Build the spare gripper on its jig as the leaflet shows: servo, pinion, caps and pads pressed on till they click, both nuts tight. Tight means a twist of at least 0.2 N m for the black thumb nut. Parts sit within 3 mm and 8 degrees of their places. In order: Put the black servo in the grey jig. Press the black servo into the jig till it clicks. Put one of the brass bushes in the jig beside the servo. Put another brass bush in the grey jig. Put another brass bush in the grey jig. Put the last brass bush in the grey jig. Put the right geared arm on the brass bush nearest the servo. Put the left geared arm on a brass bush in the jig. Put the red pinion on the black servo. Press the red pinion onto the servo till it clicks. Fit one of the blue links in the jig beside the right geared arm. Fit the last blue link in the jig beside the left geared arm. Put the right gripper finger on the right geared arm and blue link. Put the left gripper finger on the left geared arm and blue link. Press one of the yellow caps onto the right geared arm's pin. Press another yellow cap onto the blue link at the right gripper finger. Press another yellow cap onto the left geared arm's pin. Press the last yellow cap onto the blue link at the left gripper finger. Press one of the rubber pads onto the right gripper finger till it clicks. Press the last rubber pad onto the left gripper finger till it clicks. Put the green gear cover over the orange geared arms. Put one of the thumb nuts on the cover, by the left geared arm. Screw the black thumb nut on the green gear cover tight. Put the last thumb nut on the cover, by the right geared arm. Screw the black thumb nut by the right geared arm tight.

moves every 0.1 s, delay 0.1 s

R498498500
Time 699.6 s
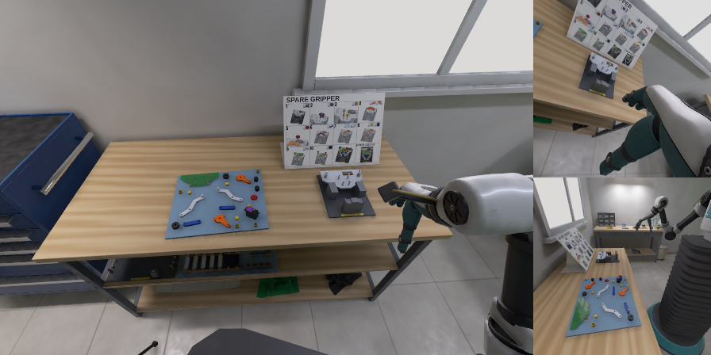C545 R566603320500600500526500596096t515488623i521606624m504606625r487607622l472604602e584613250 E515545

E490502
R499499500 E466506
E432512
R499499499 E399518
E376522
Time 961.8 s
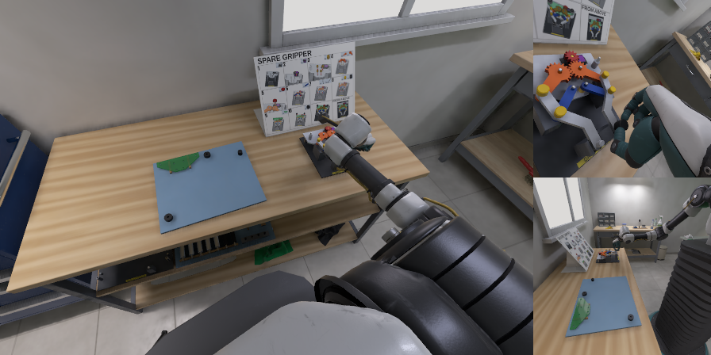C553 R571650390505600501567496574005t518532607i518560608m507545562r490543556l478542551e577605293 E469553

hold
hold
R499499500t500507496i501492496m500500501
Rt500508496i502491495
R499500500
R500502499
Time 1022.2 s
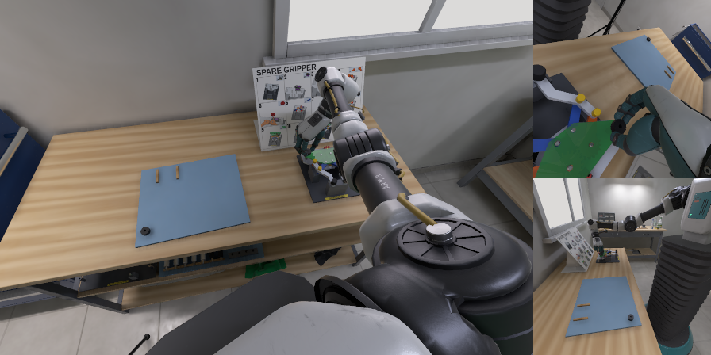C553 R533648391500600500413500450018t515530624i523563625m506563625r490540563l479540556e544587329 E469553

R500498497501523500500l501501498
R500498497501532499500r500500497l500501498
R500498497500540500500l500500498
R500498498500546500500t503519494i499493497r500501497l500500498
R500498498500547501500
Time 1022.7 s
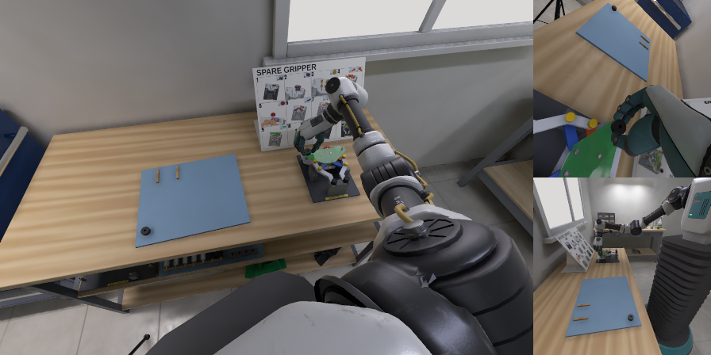C553 R533648391501600500400501497018t514530624i524562625m507564625r490540559l479541553e559596317 E469553

R500498498500546500500r500501498l500501498
R500498498501545500500
R499498498501545500500
R500498498501545500500t504518494i498492498m499490496r499501499
R500499499500545500500
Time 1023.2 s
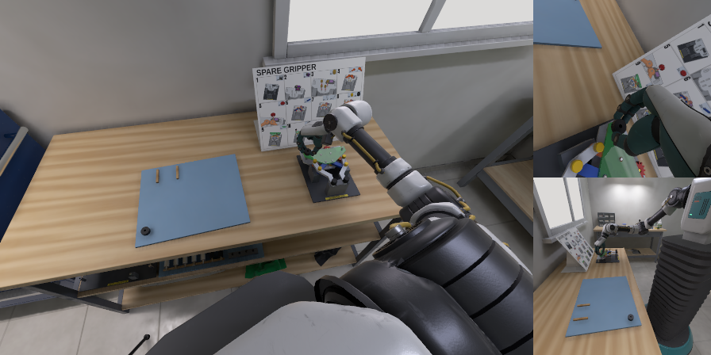C553 R533648391500600500433500574018t514531624i524563625m507565625r490541557l478542551e578601299 E469553

R500499499500547500500
R500498499500549499500t504517495r500502499
R500499499500554499500
R500499499500559499500
R500498499500562498500
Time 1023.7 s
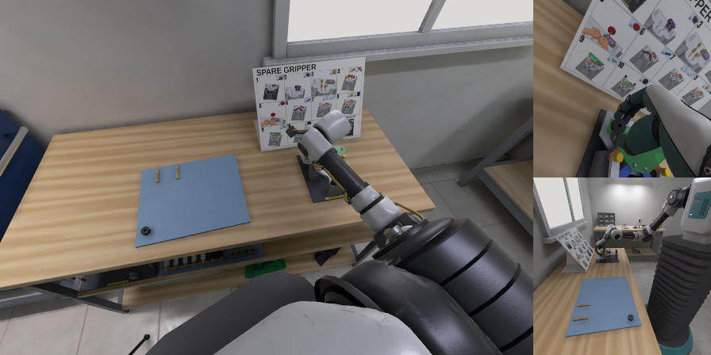C553 R533648391499600499504501600018t517531624i524564625m506564625r490543556l478542551e566612293 E469553

R500498499500562498500
R500499499500562498500
R500499498499561499500t499517494i498490497
R500498498499562499500
R500498498499560499500t499513496i499492498m500494498
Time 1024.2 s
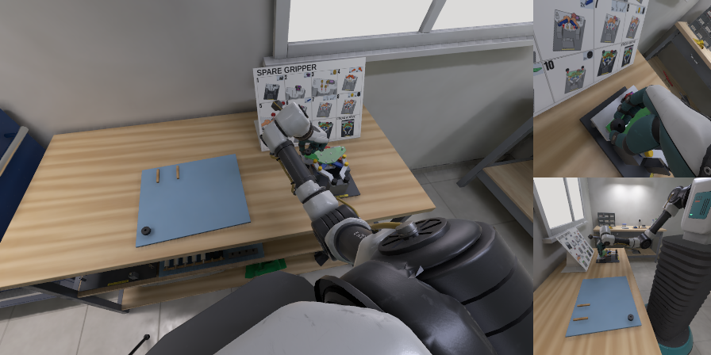C553 R533648391498600500590501544017t518531624i524564625m506563625r490543556l478542551e535617301 E469553

R500498498499551498500t500505499i500498499m500498499
R500497497499538499500t501499500i500502500m500501500
R500497497500509500500t501498500i500504500m500503500
R501496498500481500500t500496500i500505500m500505500
R501496498500457500500t498495500i500505500m500506500r500498504l500498504
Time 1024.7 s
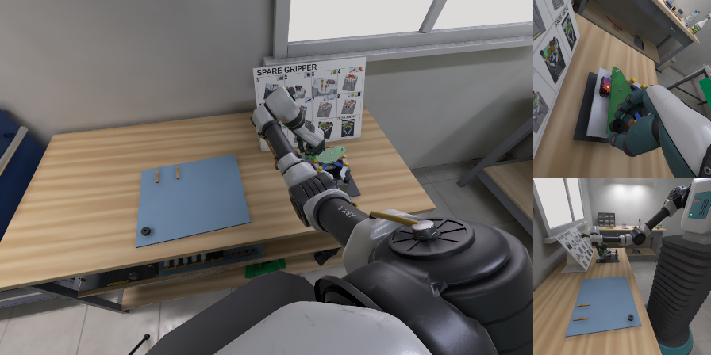C553 R533648390500600500599500489023t518528625i524566625m506565625r490543556l478542551e522605315 E469553

R500495499500445500500i500503500m500504500l500499503
R500497499501440500500t498498499r500498507l501498506
R500498499501439500500t498500500r500500504
R500498499501439500500r500500504l500500503
R499498500500439501500l500500502
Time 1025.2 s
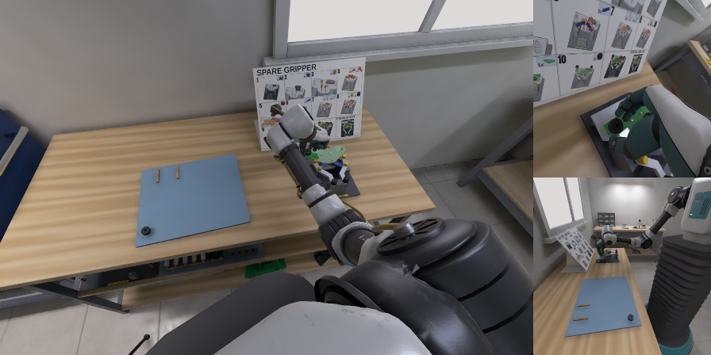C553 R534647391501600499557500582031t515524625i524570625m506570625r490541563l479539558e545619296 E469553

R499498500500439501500r500500502l500500502
R499498499500440501500r500500502
R499497498501443502500
R498497499500448502500r500499501
R498497500500452502500
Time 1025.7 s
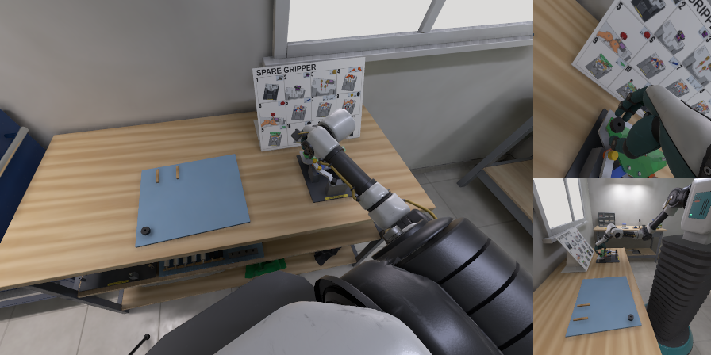C553 R533647390501600500461501592031t515524625i524570625m506570625r490541566l478539559e574606295 E469553

R499497501500455501500
R500497501500457501500
R500497500500457501500
R499497500499456502500
R499497500499455501500
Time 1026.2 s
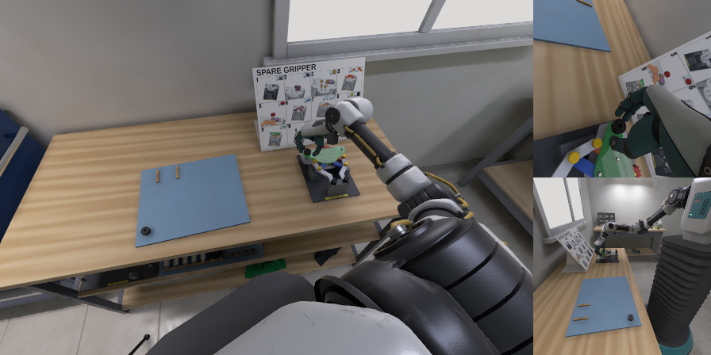C553 R533647391501600500411501546031t515524625i524570625m506570625r490540566l478539559e577598303 E469553

R499498500500454501500
R499499500500453500500
R498499499500456500500t500506500i500495500m500496501
R497499498500463500500
R499499498500470500500t500506500i500495500m500495500
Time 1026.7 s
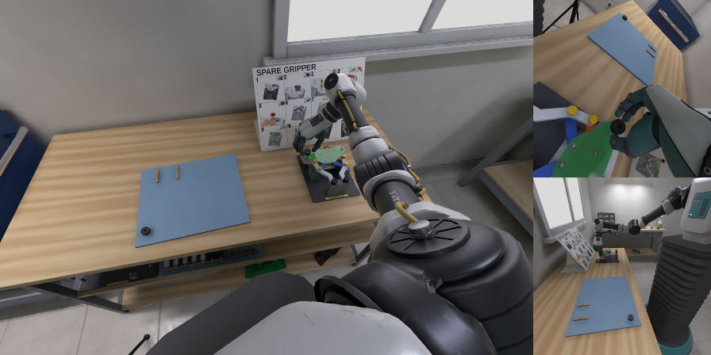C553 R533648391500600501404500471026t515527625i524567625m506568625r490540566l478539559e555594320 E469553

R500498497499480499500t500501500i500495500m500494500
Ri500495500m500494500
R499498497500498499500t499502499i499499500m500499500
R500498497t500510497i499498499m500498498r500500499
Rt500518495i499495498m500495497r500500497l501500497
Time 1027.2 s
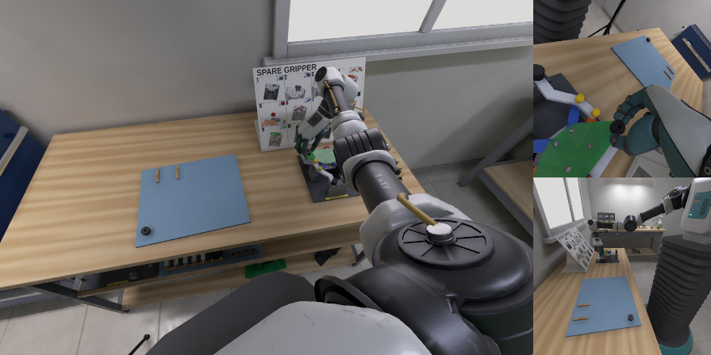C553 R533648391499600500414500449021t516528625i524563626m506563626r490540566l478539559e543586329 E469553

Rt501522493i499492497m500492496
R499498497500504499500t501518495r500500497
R499498497500515499500t500514496i499494498m500494497r500500497l501500498
R500498497500525500500i499495499m499494498l501500498
R501498497501534500500t501515496r500500497l500500498
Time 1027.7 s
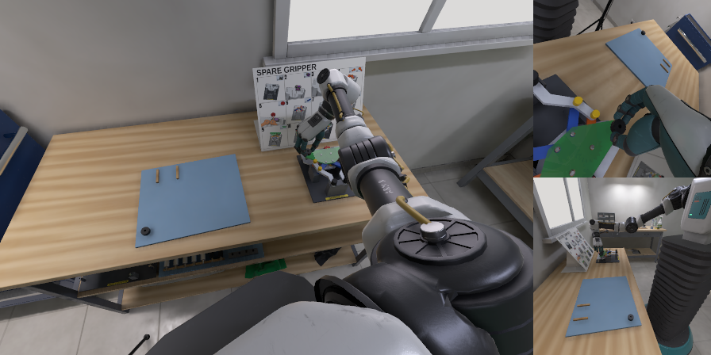C553 R533648391501600500406501466018t514530624i524562625m506564625r490540561l479539555e551592324 E469553

R500498498501541500500t503517495i499494498m499492497r500500497l500500498
R500498498500545500500t504519494i498492497m500491496l500500498
R500498498500547501500m500490496r500501498l500501498
R500498498500546501500r500501498
R500498498501545500500l500501499
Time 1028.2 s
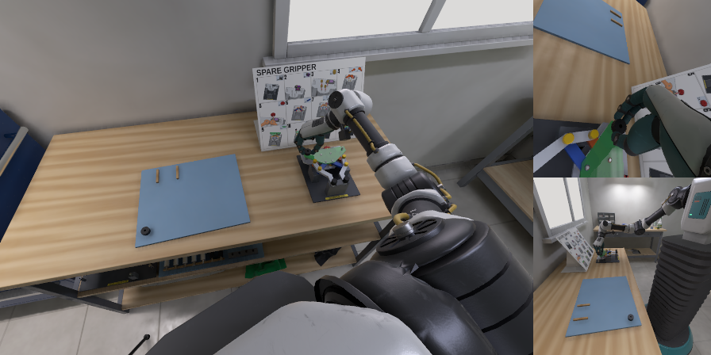C553 R533648391501600499408501540017t514531624i523563625m506564625r490540558l479540552e574598306 E469553

R500498499501544500500
R500498499501545500500r499501499l500501499
R500498499501545500500
R500498499501547499500
R500498499500550499500i499490497r500502499
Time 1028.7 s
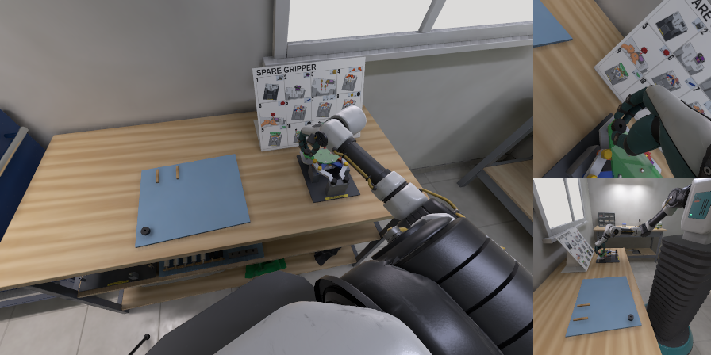C553 R533648391499600500455500589017t514532624i523564625m506564625r490541556l478541551e577603296 E469553

R501498499500556499500
R501498499500559499500
R501498499500562498500
R501498499499562498500
R501498499499562498500t501516494i498490497
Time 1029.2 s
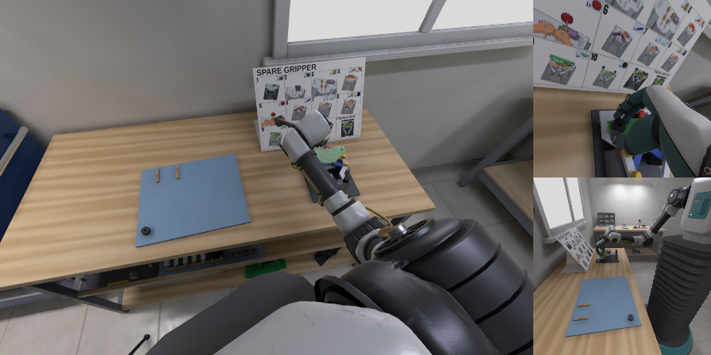C553 R533648391499600500559501581017t517531624i524564625m506563625r490543556l478541551e545619296 E469553

R501498499499561498500t500515495i498491497m500492497
R500498498499561499500t500513496i498493498m500495498
R500498498500557499500t500509498i499496499m500497499
R500498497500549499500t500503500i500499500m500499500
R500497497500532499500t500499500i500502500m500502500
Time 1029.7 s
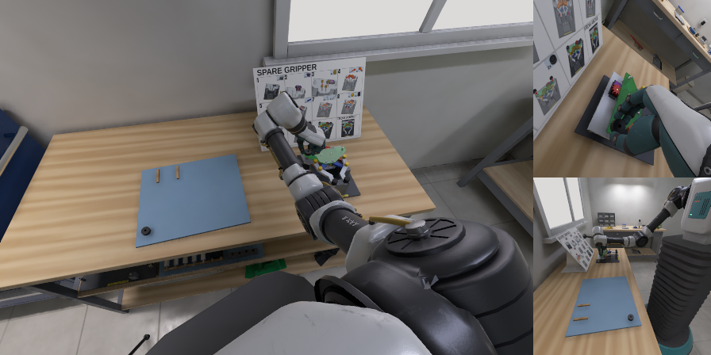C553 R533648391500600500600500494019t516529625i524563625m506563625r490543556l478541551e524608313 E469553

R500497497500504500500t500498500i500504500m500504500
R500496498500475500500t500496499i500506500m500506500r500500501l500500501
R501496499500454500500t499495499i500505500r500498504
R500496499500443500500i500503500m500503500r500499503l501498505
R500497499500440500500t499499500r500498506l500499503
